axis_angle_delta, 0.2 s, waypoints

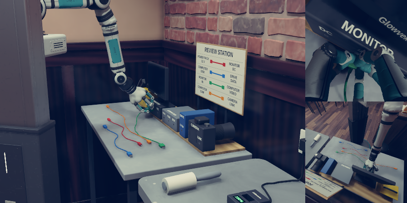R 585 -358 52, 40 -54 -74, -91 -31 -27, 12, tips 0 -14 139, 6 -3 135, 7 10 139, -3 16 140, -15 -13 141. Base. Camera -1181 -823 550, 94 24 -24, 25 -97 -1

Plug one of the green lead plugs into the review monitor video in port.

position: 0.2 -0.1 0.0; rotation: -0.07 -0.19 0.98 0.6; gripper: 0.0; thumb: 0.0 0.2 -0.1; index: -0.2 0.2 -0.1; middle: -0.5 -0.6 -0.5; ring: 0.2 -1.5 -0.8; little: 1.3 1.3 -1.0
base: -0.1 0.0 0.0
